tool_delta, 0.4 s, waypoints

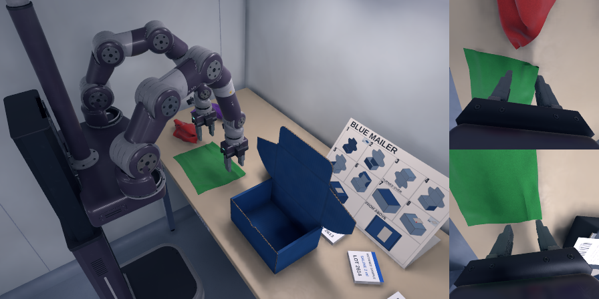R 16 877 917, 0 100 0, 85 0 53, 48. L -106 878 1111, 0 100 0, 85 0 53, 48. Base. Camera 951, -2 66 75, 100 3 0

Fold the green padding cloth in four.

R504454487500500500500 L495454487500500500500 B500500500
